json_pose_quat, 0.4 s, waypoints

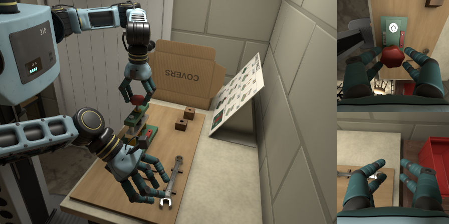R 533 -287 992, 76 -9 -65, -11 -99 0, 29, tips 19 -22 131, 19 23 131, -19 23 131, -19 -23 131. L 419 44 1045, 0 0 -100, 99 -16 0, 46, tips 18 31 131, 19 -31 132, -19 -31 131, -19 31 131. Base. Camera 563 -669 1443, -4 85 -52, 99 9 7
{"right": {"position": [0.533, -0.287, 0.992], "rotation": [0.024, 0.906, -0.050, 0.420], "gripper": 0.029, "thumb": [0.019, -0.022, 0.131], "index": [0.019, 0.023, 0.131], "middle": [-0.019, 0.023, 0.131], "ring": [-0.019, -0.023, 0.131]}, "left": {"position": [0.419, 0.044, 1.045], "rotation": [0.001, 0.763, 0.647, -0.001], "gripper": 0.046, "thumb": [0.018, 0.031, 0.131], "index": [0.019, -0.031, 0.132], "middle": [-0.019, -0.031, 0.131], "ring": [-0.019, 0.031, 0.131]}, "base": [0.000, 0.000, 0.000]}

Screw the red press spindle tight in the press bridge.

{"right": {"position": [0.533, -0.288, 0.993], "middle": [-0.019, 0.022, 0.131]}, "left": {"position": [0.419, 0.044, 1.046], "rotation": [0.000, 0.295, 0.955, 0.000], "gripper": 0.045, "index": [0.019, -0.031, 0.131]}}
